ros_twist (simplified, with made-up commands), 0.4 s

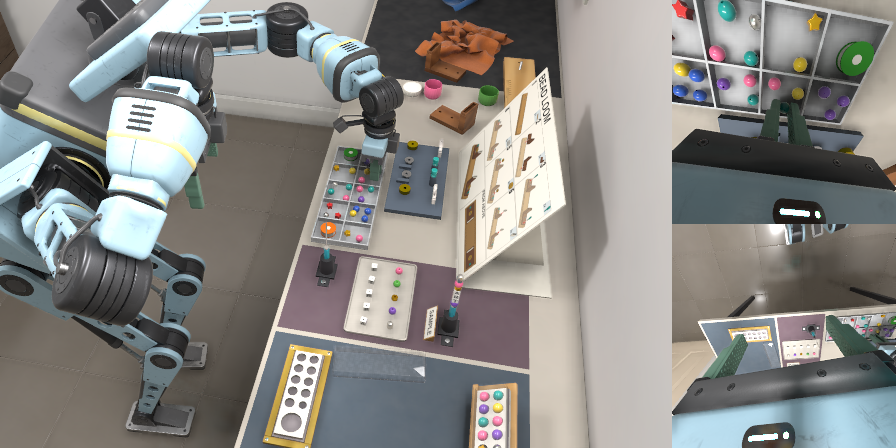R 326 -236 336, 0 0 -100, 0 100 0, 110. L 610 120 27, -1 -1 -100, 23 97 -1, 13. Base. Camera 568 -974 1031, -3 68 -73, 100 5 0

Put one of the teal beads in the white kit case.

right_twist: {linear: {x: 0.000, y: 0.000, z: 0.000}, angular: {x: 0.00, y: 0.00, z: 0.00}}
right_gripper: {position: 0.110}
left_twist: {linear: {x: -0.003, y: -0.061, z: 0.165}, angular: {x: 0.00, y: 0.00, z: 0.00}}
left_gripper: {position: 0.000}
cmd_vel: {linear: {x: 0.000, y: 0.000}, angular: {z: 0.000}}
